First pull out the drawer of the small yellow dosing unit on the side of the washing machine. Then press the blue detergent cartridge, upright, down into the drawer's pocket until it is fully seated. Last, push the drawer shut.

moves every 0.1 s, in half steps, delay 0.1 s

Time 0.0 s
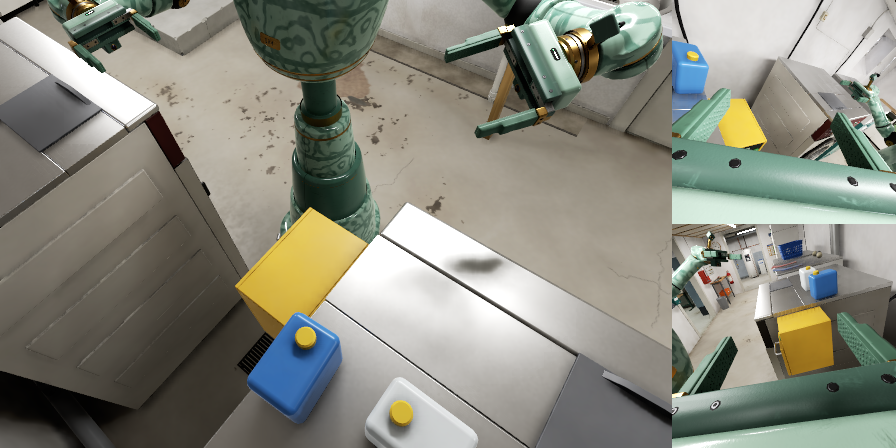C558 R398608414573506432432501426110e386631512 L537591355404514477474471592110e585609434

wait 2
L493502497497502500500
L483504493494504499500
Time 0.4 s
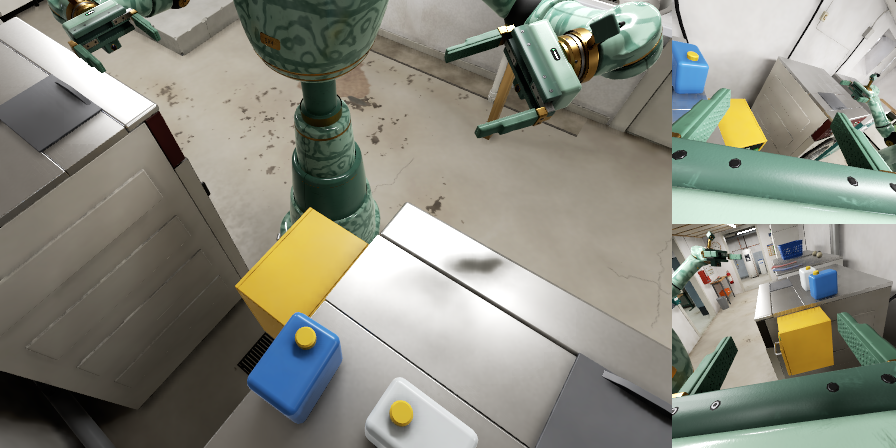C558 R398608414574506433432501426110e386631512 L537591355404514477474471592110e585609434

L470508489492504499500e501498487
L458514485490506497500e501496484
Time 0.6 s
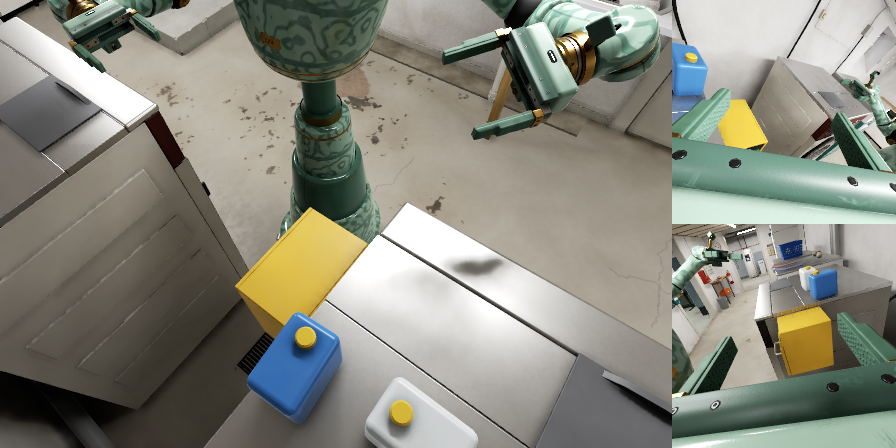C558 R398608414573506432432501426110e386631512 L535591354403514479476473593110e585610433

L447518483489508498500e501496477
L439520482484510499500e499496471
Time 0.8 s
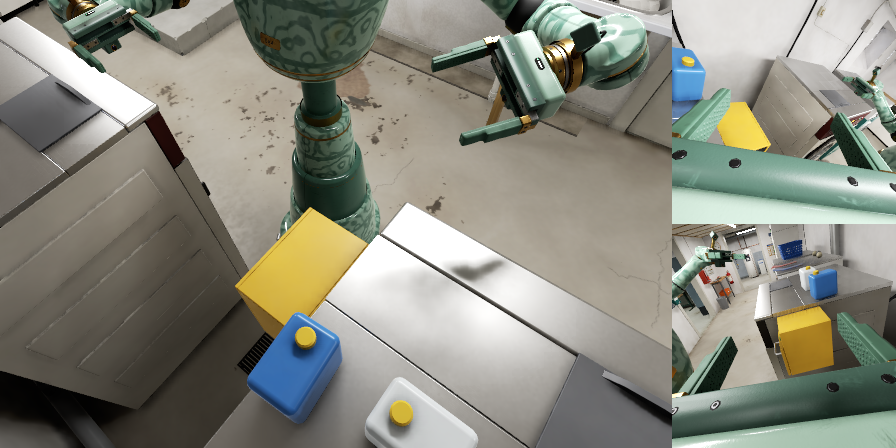C558 R398608413573506432432501426110e386631512 L531593353403514480478477595110e585609431

L429526482482512498500e497496468
L418530484480512497500e498492465
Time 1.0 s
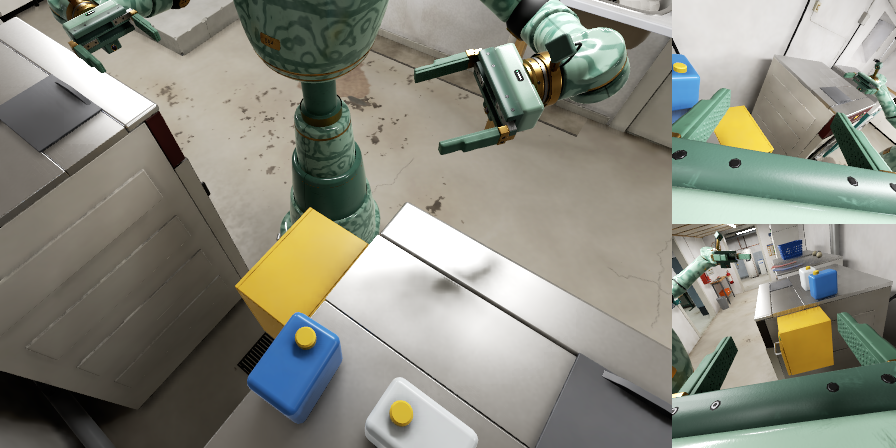C558 R398608414573506432432501426110e386631512 L524595351402513483481483597110e585609428

L412536489478512496500e498490462
L406540498477512494500e497490461
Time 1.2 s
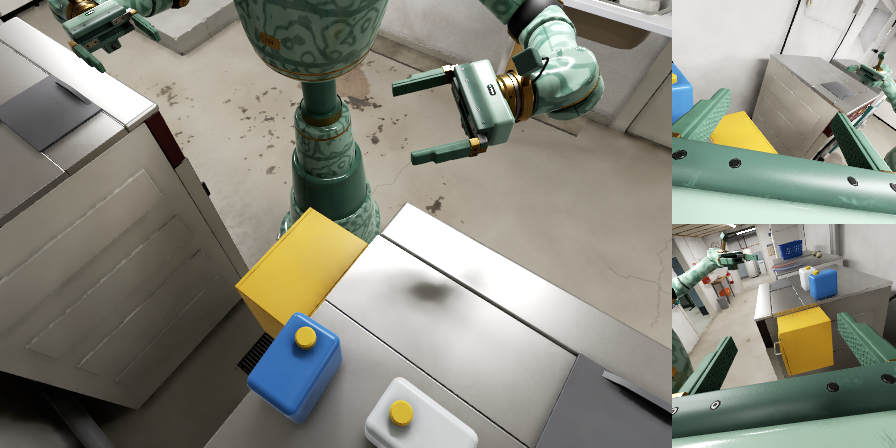C558 R398608413573506432432501426110e386631512 L515598349402513487486490598110e585608424

L403548504475512493500e497488458
L403554512474512494500e496486456
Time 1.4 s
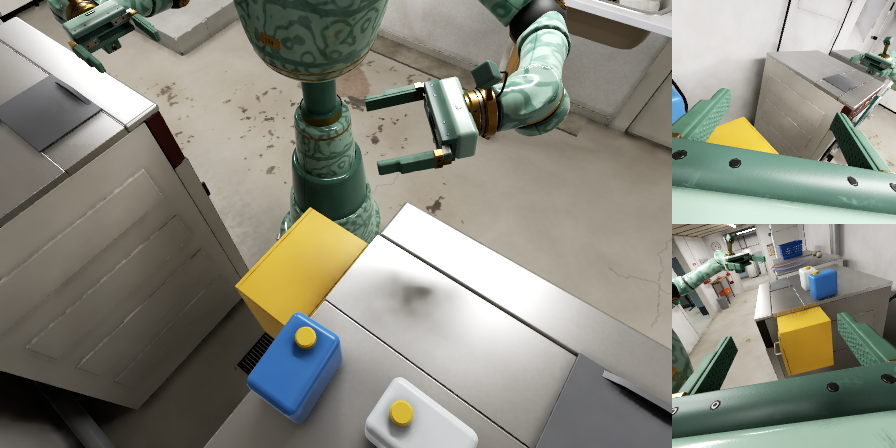C558 R398608413573506432432501426110e386631512 L504603348401514491491499600110e584607419

L404562521475512493500e495482455
L413568529473512490500e496478456
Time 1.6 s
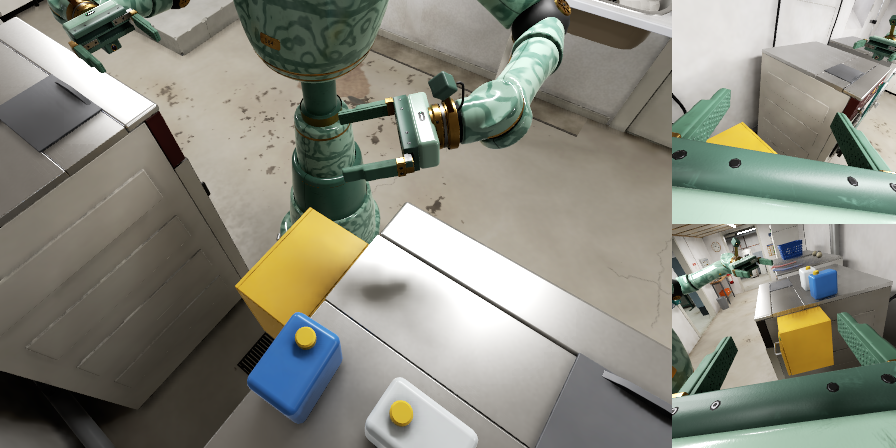C558 R398608413573506432432501426110e386631512 L493609349401516494496509599110e584605414

L424578538474512487500e496476459
L436586545474510484500e496472459
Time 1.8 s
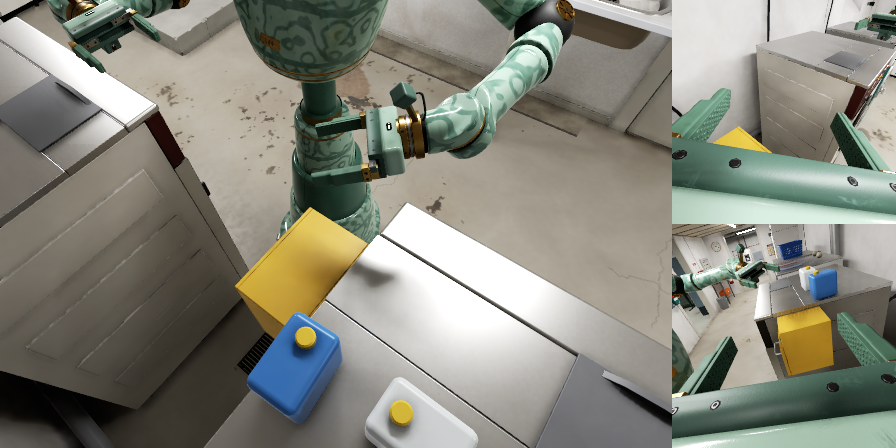C558 R397608413573506432432501426110e386631512 L483616352402519497501519598110e583603409

L451588549473508482500e497468461
L467590550473506482500e498468462
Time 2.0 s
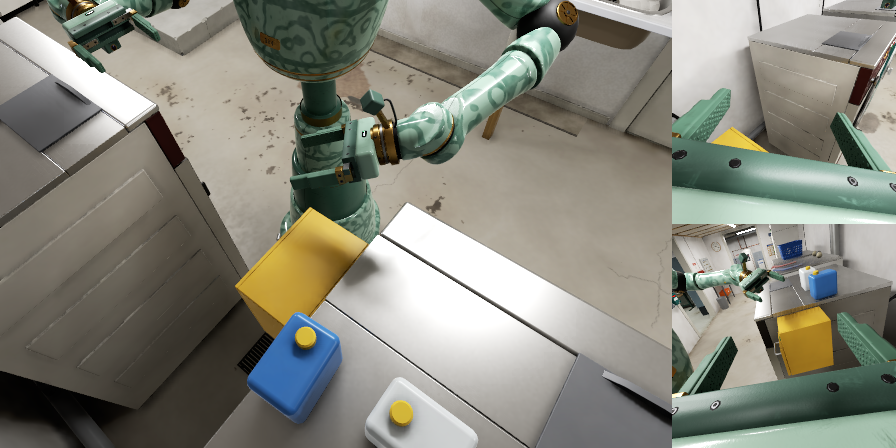C558 R397608413573506432432501426110e386631512 L476626357403524499506528596110e582601405

L480588548472502481500e498468465
L492582545472498478500e496466466
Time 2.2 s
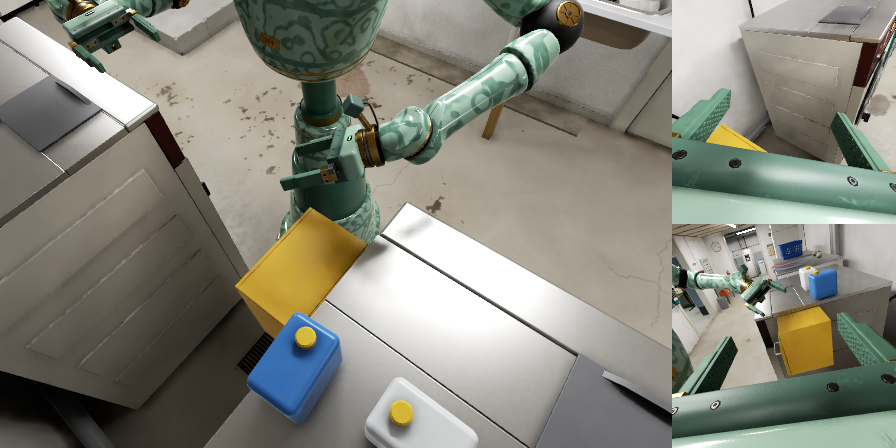C558 R398609413573506432432501426110e386631512 L471638364405532498511540591110e582596399

L506572537474494477500e495466469
L520568532474490477500
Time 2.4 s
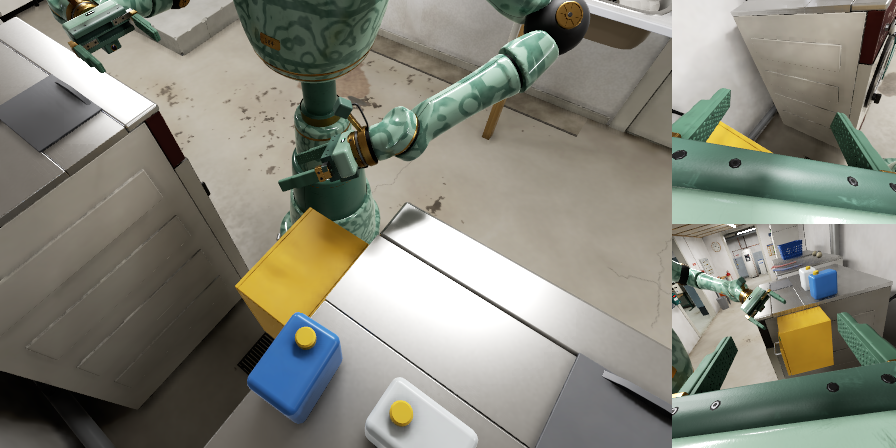C558 R397608413573506432432501426110e386631512 L470647368408539493514548586110e581593396

L533560523474488474500e497468475
L546554517477486470500
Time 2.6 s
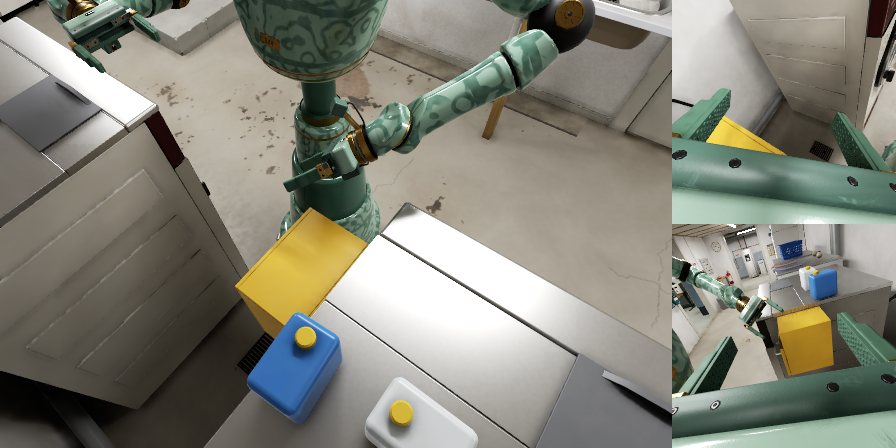C558 R397608413573506432432501426110e386631512 L472653371411544487515554583110e581591395

L558552513477486467500
L567546512479488466500
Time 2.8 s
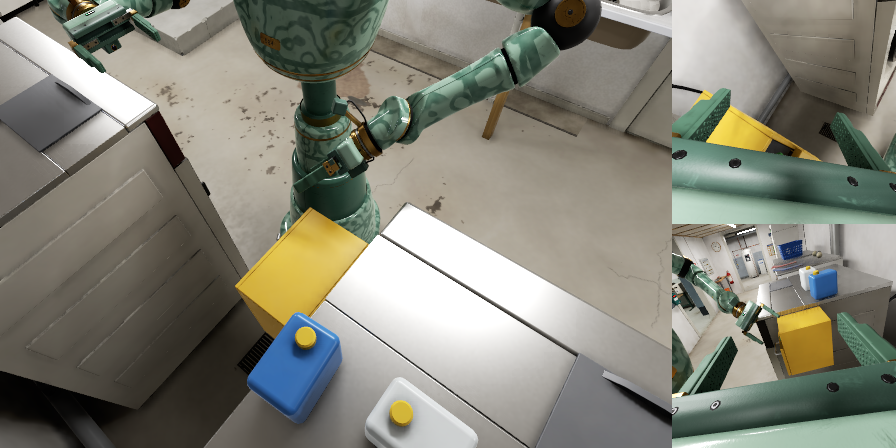C558 R398608413573506432432501426110e386631512 L476659373418552478517559579110e581588392

L572540513480488465500e499474488
L577534512479490463500e498474487
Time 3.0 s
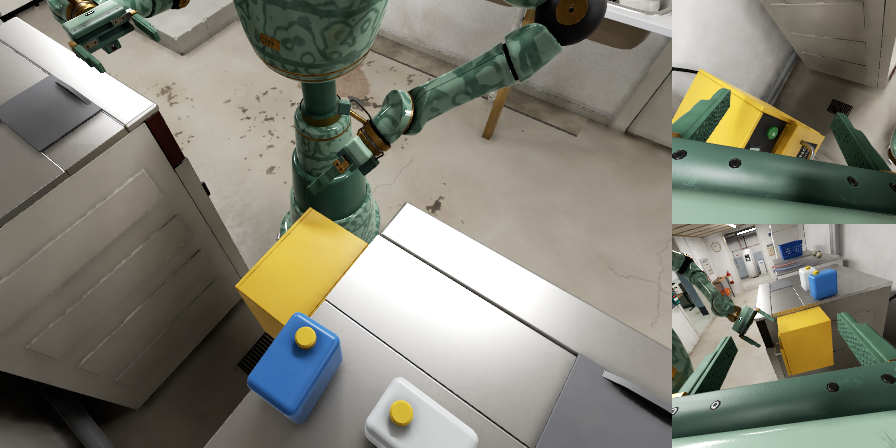C558 R397608413573506432432501426110e386631512 L486665375428562468523564573110e581584390

L577528509482494464500e500478493
L575522509484494467500e503482498
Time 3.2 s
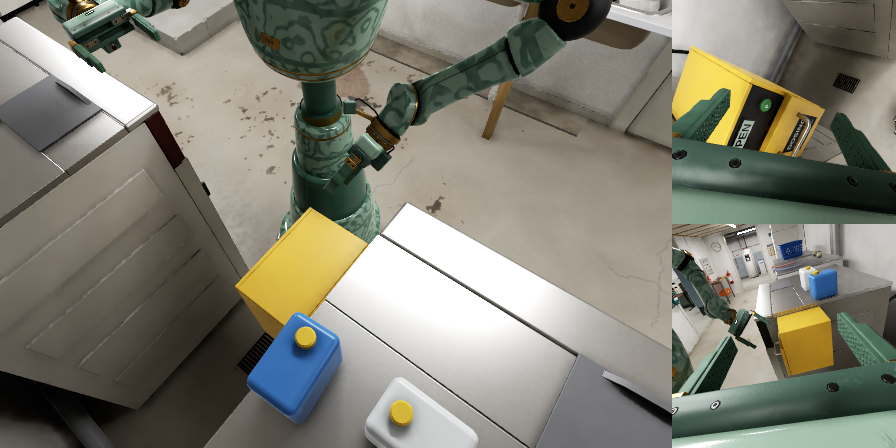C558 R398608414573506432432501426110e386631512 L492668376436567462528566570110e581582390

L567514509487496470500e502482496
L560510509489498474500
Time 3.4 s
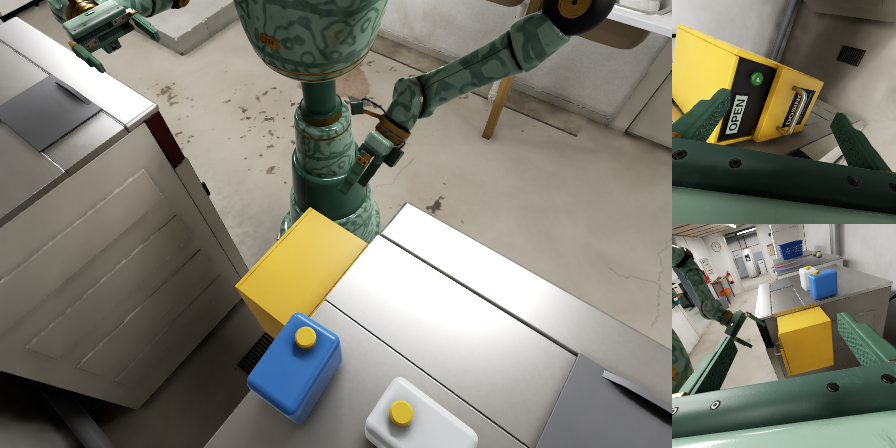C558 R397608413573506432432501426110e386631512 L501671377446572457535566567110e581580389

L549506507491498477500
L538504505495498482500
